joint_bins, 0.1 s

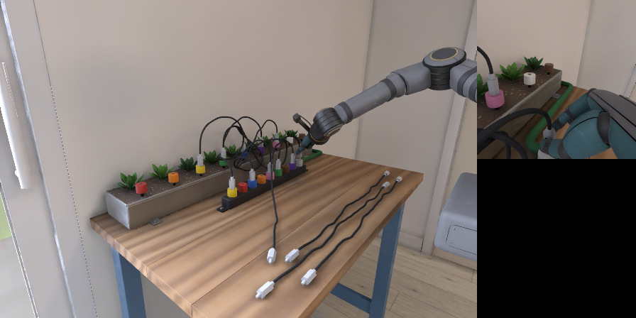R joints 43 68 64 100 -127 76 167, 616 -65 85, 64 2 -76, 8 -100 5, 2, tips 12 30 104, 13 52 105, 6 38 53. Torso joints 544. Base. Camera 128 773 354, 65 -70 -30, -73 -68 -1

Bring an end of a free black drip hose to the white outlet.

128 128 128 128 128 128 128 0 128 128 128 128 128 128 128 128 128 128 128 128 128
